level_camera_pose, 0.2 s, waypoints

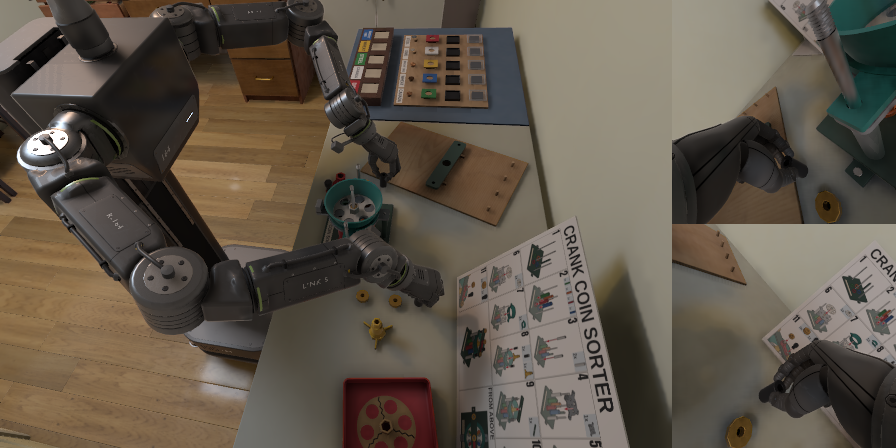R 100 684 318, 0 100 -1, 100 0 0, 11, tips 13 27 104, 19 51 105, 5 50 105, -8 34 49, -18 33 44. L 51 685 652, -1 100 0, -94 -1 35, 11, tips 13 -28 104, 19 -51 105, 5 -51 105, -8 -33 49, -18 -33 44. Base. Camera 1556, -8 80 59, 99 10 0
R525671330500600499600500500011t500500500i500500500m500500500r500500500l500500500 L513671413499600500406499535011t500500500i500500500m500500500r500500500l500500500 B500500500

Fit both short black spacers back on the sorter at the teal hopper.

R519659334500600499600500500000t502517494i499492497m500492496r500501500l500501499 L510657410499600500406499535000t502483494i499508497m500508496r500499499l500499499
